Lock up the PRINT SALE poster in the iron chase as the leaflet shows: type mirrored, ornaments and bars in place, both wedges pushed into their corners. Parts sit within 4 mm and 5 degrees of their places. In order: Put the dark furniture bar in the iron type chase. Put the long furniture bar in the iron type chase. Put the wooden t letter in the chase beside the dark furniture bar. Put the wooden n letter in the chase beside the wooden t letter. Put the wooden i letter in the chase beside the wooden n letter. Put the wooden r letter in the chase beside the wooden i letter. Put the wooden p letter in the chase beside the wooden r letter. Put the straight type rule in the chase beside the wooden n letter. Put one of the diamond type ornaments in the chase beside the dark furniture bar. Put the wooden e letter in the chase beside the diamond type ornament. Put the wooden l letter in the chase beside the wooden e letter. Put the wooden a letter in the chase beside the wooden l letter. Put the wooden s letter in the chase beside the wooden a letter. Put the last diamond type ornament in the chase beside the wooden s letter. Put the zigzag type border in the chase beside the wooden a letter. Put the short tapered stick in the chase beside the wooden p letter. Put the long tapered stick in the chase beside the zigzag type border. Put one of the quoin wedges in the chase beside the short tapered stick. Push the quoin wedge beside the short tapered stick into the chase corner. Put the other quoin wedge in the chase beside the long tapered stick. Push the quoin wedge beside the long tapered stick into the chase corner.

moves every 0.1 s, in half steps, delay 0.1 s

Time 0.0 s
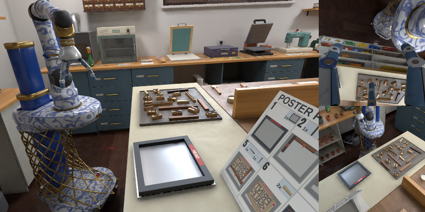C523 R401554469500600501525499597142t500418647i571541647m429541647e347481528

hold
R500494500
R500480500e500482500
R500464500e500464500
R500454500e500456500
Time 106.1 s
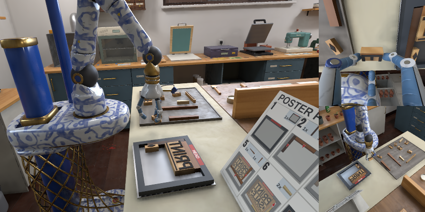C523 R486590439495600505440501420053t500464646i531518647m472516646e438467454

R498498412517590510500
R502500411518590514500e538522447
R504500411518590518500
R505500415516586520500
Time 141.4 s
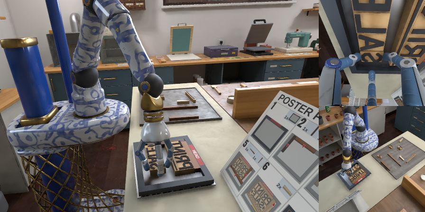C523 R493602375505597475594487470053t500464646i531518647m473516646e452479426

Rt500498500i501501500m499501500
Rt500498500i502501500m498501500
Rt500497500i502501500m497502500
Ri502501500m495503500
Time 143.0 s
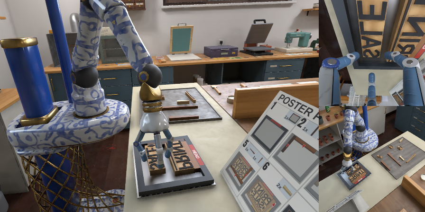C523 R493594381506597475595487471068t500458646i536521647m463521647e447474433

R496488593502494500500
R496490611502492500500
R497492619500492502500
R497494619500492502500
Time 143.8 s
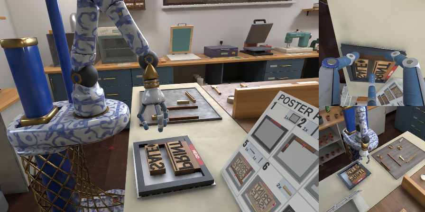C523 R492590428509596475598486483068t500458646i536521647m463521647e437466455

R507496620502492502500
R507496620502492500500
R501498615502492500500
R494500607502492500500
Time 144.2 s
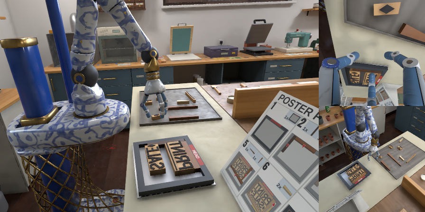C523 R492590453510596475598486489068t500458646i536521647m463521647e435466461

R490504588502492502500
R487508568502494502500
R491512543
R495514525
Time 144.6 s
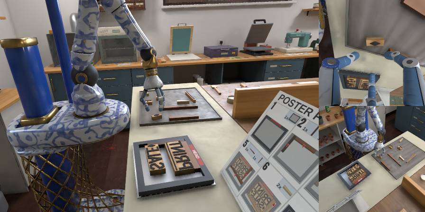C523 R490591468511596476599487493068t500458646i536521647m463521647e437466465

R499510510
hold
R500500500
hold
hold
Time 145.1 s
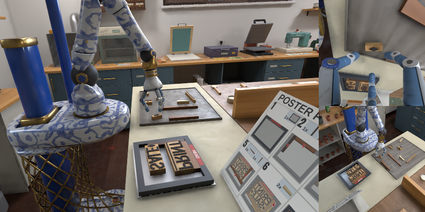C523 R489592470511597477599487493068t500458646i536521647m463521647e438466465

R506508499e513504492
R512518499
R510526499
R502528500
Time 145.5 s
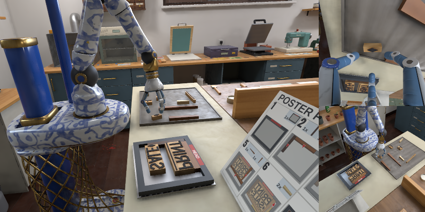C523 R491596469511597477599487493068t500458646i536521647m463521647e443468465

R498528500
R500526500t500503500i497499500m503498500
R500518500t500508500i492496500m507496500
R500512500t500512500i489494500m511494500
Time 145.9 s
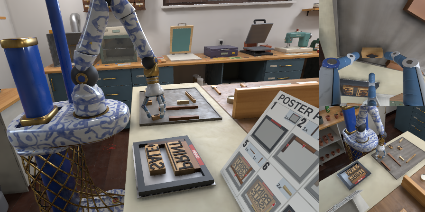C523 R491601469511597477599487493062t500461647i534520647m466520647e448470466

Rt500512500i490494500m511494500
Rt500502499i497497498m503498498
Ri498495498m500500499
Rm498501499
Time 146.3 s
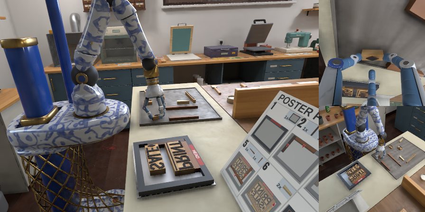C523 R491602469511597477599487493051t500465647i530519647m474515646e449470466

hold
hold
hold
R500490500
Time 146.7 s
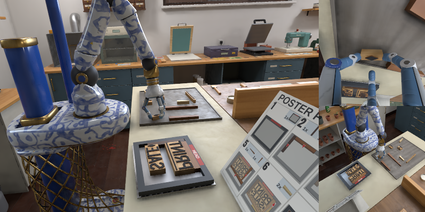C523 R491602469511597477599487493053t500464646i530518646m473516646e449470466

R500478500
R500468500
R502462498
R504466485500502500500
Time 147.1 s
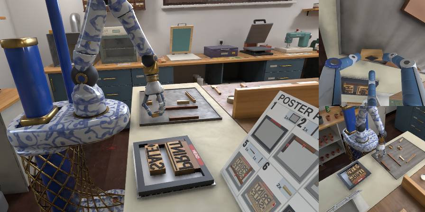C523 R491596469511597477599487493053t500464646i530518646m472516646e443468465

R507476471
R510484447500504500500
R512488424500506500500i499496499
R509490400500508500500
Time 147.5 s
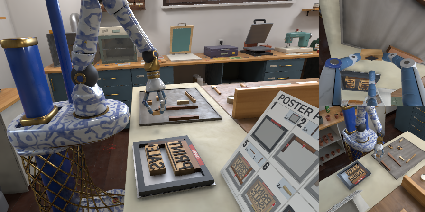C523 R493592459510597477599487490053t500464646i530518646m472516646e439466461

R503492383498508500500
R496494374498510500500
R490496372498510500500
R492498372498510500500
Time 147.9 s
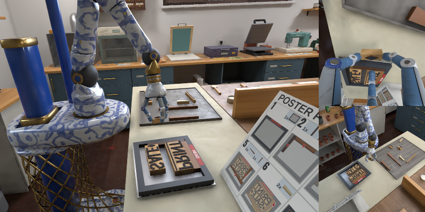C523 R493591433509597477598487483053t500464646i531518646m472516646e437466455

R498498371498510500500
R502498371498510500500
R504496371498508500500
R504496371498508500500
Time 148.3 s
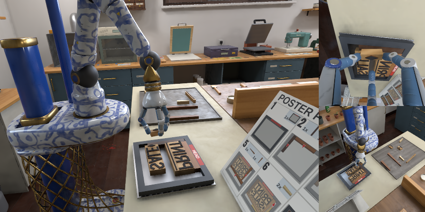C523 R493590406507597476596488477053t500464646i531518646m472516646e441469446

R504498371498510500500
R502500377498510500500
R501500387498508498500e513526438
R503504405498506498500
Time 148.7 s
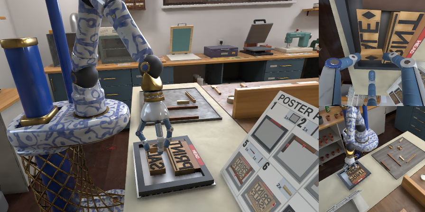C523 R494590380505597476595488470053t500464646i531518646m472516646e445474433

R502508427498506500500
R503514455
R501516476
hold
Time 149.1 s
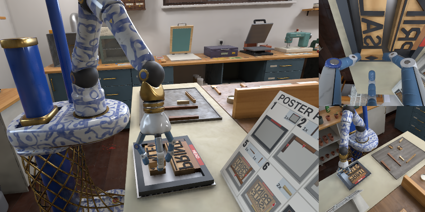C523 R494593368504597476594488468053t500464646i531518646m472516646e447478426

R502502498
R502500500498500498500
hold
hold
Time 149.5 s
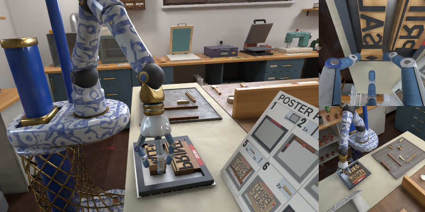C523 R494593368505597475594487468053t500464646i531518646m472516646e448478426

R500506502
R502514502
R502522500
R502526498i497498499
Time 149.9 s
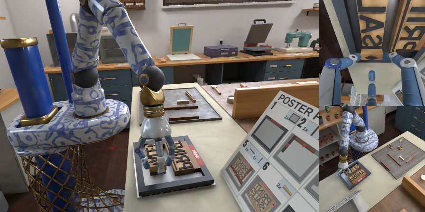C523 R495596368505597474594487468053t500464646i531518646m472516646e449479425

R500528500
R500526502
R500520504
R499514506i499498500
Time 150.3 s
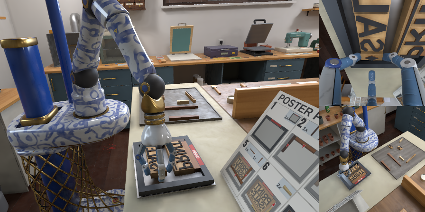C523 R495601368505597475594487468053t500464646i531518646m472516646e452481423

Rt500501500i500499500
Rt500499500i501500500
Rt500498500i501501500m499501500
Rt500497500i502501500m498501500
Rt500497500i502501500m497502500
Rt500499500m496502500
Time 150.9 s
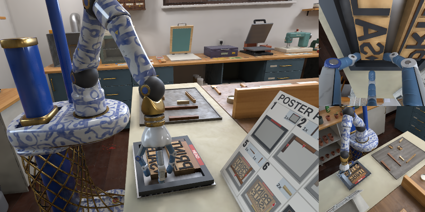C523 R494602369505597474594487468057t500461646i533520646m471517646e452482423

Rm495502501
Ri501500500m496502501
hold
hold
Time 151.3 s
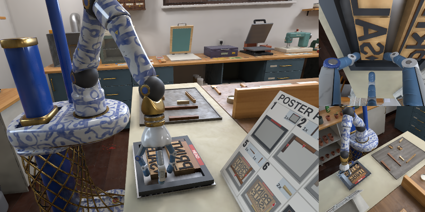C523 R494602369505597474594487468062t500461646i534520646m466519647e452482423

R500492500t500499500
R500484500
R500476500
R500472502t500503500i498498500m503499500
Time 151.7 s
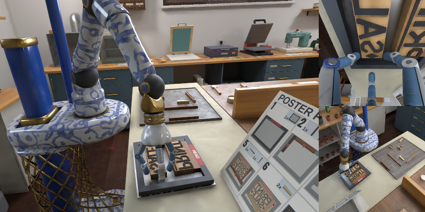C523 R494599369505597474594487468063t500460646i534520646m466520647e451480424

R504474514500498502500t500508500i493496500m507496500
R510480531t500512500i490494500m510494500
R516484555502496502500t500511500i490494500m510494500
R523486576504494502500t500502499i497498499m503498499
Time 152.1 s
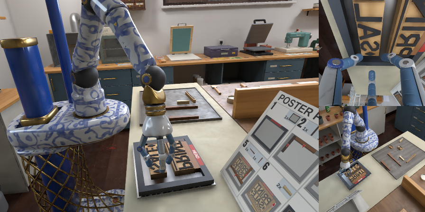C523 R496594375504597475595488470042t500471646i526515647m475515647e449477429

R529488599504490504500t500503499i495497498m505497498
R533492619504488504500t500504500i497498500m503498500
R537496629506488503500t500502500i497498500m503498500
R537498629506490503500t500501500i498499500m503499500
